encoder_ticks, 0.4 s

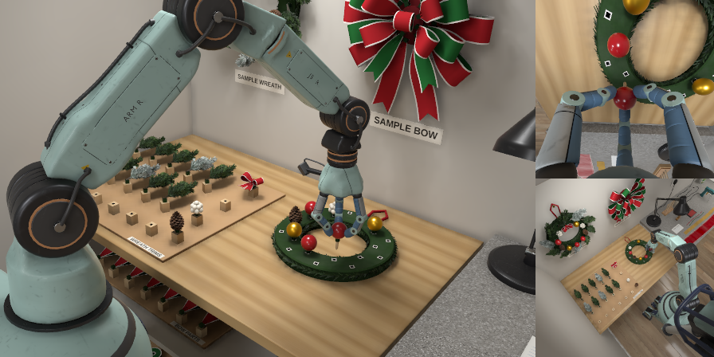R joints 25 34 94 -1 47 6, 487 -237 111, 0 -5 -100, 86 -50 3, 27, tips 0 -21 145, 19 11 146, -19 11 145. Torso joints 319. Base. Camera -393 -678 690, 73 52 -43, 59 -80 3
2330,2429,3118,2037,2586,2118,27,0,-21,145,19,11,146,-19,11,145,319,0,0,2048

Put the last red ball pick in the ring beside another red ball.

2329,2434,3121,2033,2575,2121,13,0,-3,137,-5,-5,131,5,-2,131,320,0,0,2048
